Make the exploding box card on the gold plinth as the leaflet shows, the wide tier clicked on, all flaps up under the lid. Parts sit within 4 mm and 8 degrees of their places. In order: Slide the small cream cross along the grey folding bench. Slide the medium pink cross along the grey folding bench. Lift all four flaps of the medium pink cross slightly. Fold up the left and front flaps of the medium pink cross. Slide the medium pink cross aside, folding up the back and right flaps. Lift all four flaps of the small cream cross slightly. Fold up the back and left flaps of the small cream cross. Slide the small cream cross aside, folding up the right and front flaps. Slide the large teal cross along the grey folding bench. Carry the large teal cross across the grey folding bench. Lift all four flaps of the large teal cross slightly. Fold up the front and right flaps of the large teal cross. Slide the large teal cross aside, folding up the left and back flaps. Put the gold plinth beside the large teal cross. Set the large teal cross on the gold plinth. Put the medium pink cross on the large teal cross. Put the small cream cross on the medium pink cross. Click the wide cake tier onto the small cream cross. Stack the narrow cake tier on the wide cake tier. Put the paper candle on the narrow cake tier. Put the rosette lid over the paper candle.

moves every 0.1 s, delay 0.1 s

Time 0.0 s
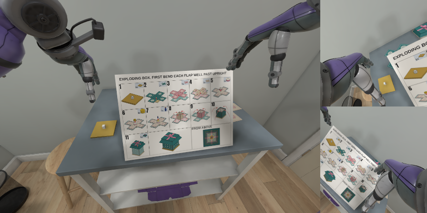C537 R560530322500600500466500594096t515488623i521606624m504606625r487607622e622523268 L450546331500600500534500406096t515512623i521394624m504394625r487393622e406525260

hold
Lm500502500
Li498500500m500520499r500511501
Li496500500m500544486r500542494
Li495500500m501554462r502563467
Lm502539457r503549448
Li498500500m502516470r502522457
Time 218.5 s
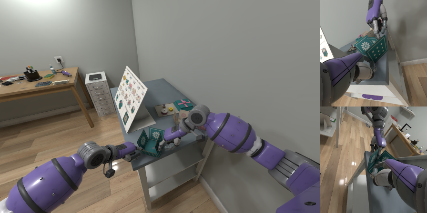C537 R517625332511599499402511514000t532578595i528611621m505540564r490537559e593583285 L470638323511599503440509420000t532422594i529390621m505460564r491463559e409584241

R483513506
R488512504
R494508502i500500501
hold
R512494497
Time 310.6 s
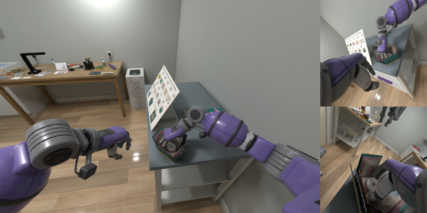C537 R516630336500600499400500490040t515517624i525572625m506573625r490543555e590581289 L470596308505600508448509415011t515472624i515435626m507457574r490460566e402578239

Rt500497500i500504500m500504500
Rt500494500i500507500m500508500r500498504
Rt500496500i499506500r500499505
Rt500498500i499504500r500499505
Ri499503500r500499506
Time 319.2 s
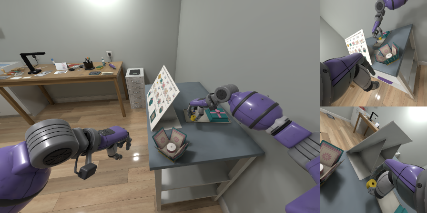C537 R548610369499600501432499573019t515530624i525564625m505564624r489543556e601569288 L470596308505600508448509415011t515472624i515435626m507457574r490460566e402578239

R478491475500480501500i496481493
R477492475499480500500
R477493474499479500500
R477494475500479501500
R477496475500480501500
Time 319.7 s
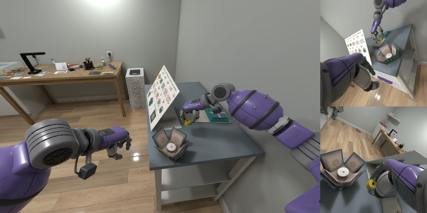C537 R536605356499600501410498544019t515530624i524564625m505564624r489543556e602568288 L470596308505600508448509415011t515472624i515435626m507457574r490460566e402578239

R476497475500480500500
R475499475500479500500
R476501476500479500500
R476502477500480500500
R476504478500480500500
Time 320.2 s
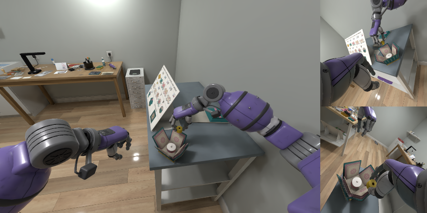C537 R524605343498600501400498510019t515530624i524564625m505564624r489543556e599571290 L470596308505600508448509415011t515472624i515435626m507457574r490460566e402578239

R477505479500481500500
R485504486500488500500
R494501495500495500500
hold
hold
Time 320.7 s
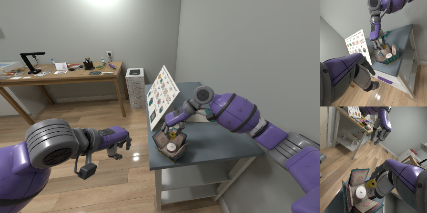C537 R517606336498600501401498488019t515530624i524564625m505564624r489543556e593574292 L470596308505600508448509415011t515472624i515435626m507457574r490460566e402578239

hold
hold
R501513500
R501526500
R500533500501500500500
R500530500
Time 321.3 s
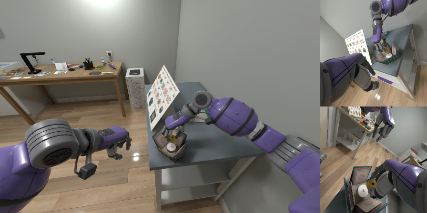C537 R517613336498600501401498488019t515530624i524564625m505564624r489543556e593575291 L470596308505600508448509415011t515472624i515435626m507457574r490460566e402578239

R500524500
R500517500
R500509500
hold
hold
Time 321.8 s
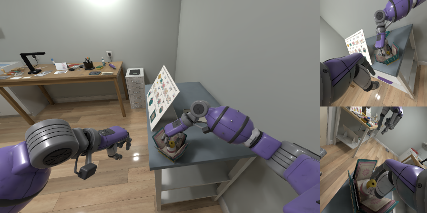C537 R517622336498600502401498488019t515530624i524564625m505564624r489543556e592579289 L470596308505600508448509415011t515472624i515435626m507457574r490460566e402577239

hold
Ri496480492m501486494
hold
R500502500500500501500
R500503500
R500505500
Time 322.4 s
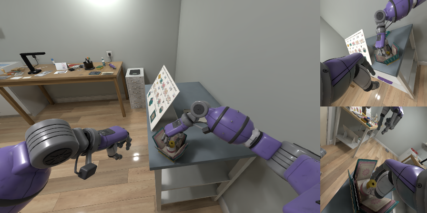C537 R517623336497600502401497488020t515529624i523565625m506564625r489543556e592579289 L470596308505600508448509415011t515472624i515435626m507457574r490460566e402578239

R500505500
R500506500t502524491i498484494m500490496
R501506500t501521493i498485495m500491497
hold
R500502500
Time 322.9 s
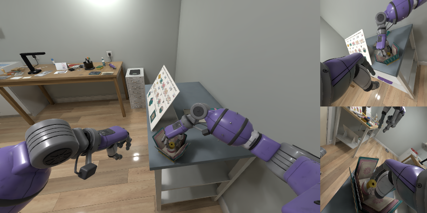C537 R517625336497600502401497488021t515529624i523565625m506564625r489543556e592580288 L470596308505600508448509415011t515472624i515435626m507457574r490460566e402578239

Rt502523492i498484495m500490496
Rt502522493i498485495
Rt501518495i498488496m500492497
Rt500506499i499496499m500497499
Rt500499500i499501500m500501500
Rt500499500i499502500m500502500
Rt500499500i499502500m500502500
Rt500498500i500502500m500503500
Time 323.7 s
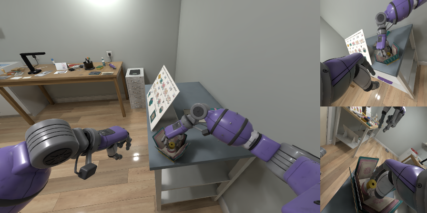C537 R517625336497600502401497488024t515527624i523567626m506565625r489543556e592580288 L470596308505600508448509415011t515472624i515435626m507457574r490460566e402578239

Rt500494500i500505500m500506500r500499502
Ri501506500m501506500r500499505
Ri501504500r501497506
Rr501498506
R500498500r500499505
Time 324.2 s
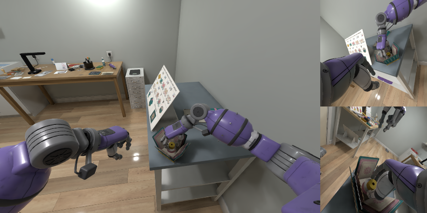C537 R517626336497600502401497488036t514521624i524573626m506572625r490541560e592580288 L470596308505600508448509415011t515472624i515435626m507457574r490460566e402578239

R500489500
R500477500r500500502
R500464500
R500458501e505483509
R500470500
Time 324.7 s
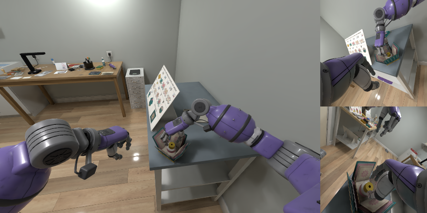C537 R517617336497600502401497488037t514521624i524573626m507573625r490540566e593578290 L470596308505600508448509415011t515472624i515435626m507457574r490460566e402577239

hold
R500499500499500500500
hold
hold
hold
